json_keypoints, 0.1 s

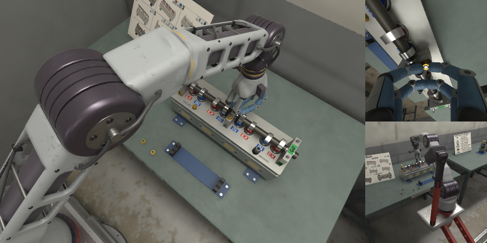R 924 -188 1060, -7 -18 -98, 92 -40 1, 8, tips 17 -12 130, 18 12 131, -18 5 129, -18 -5 129. Base. Camera 558 -249 1639, 32 28 -91, 65 -76 -1
{"arm": {"points": [932.2, -166.2, 1177.5, 910.9, -182.4, 1059.7, 936.5, -193.4, 1059.9], "thumb": [16.5, -11.7, 130.2], "index": [18.4, 12.2, 130.6], "middle": [-18.4, 4.8, 128.9], "ring": [-18.4, -5.3, 128.6]}, "base": [0.0, 0.0, 0.000]}

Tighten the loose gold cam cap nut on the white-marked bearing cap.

{"arm": {"points": [934.4, -168.9, 1176.4, 909.3, -174.8, 1058.8, 921.1, -190.9, 1058.8], "thumb": [18.1, 10.2, 112.7], "index": [18.4, -20.3, 102.5], "middle": [-18.4, -24.3, 101.6], "ring": [-18.4, 23.5, 102.4]}}
